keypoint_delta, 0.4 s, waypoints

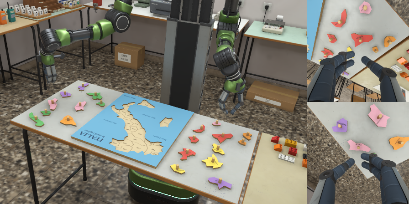R -466 683 1380, 0 100 0, 59 0 -81, 15, tips 0 -16 145, 12 16 146, -12 16 146. L 378 680 1168, -8 97 -23, 99 11 10, 15, tips 0 17 146, 12 -16 146, -12 -15 146. Base. Camera 828, 3 49 87, 100 -6 0

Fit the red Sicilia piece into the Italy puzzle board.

R501580500496500503501500496t500499500i500500500m500500500 L499584499496499500505500500t500500499i500500500m500500500
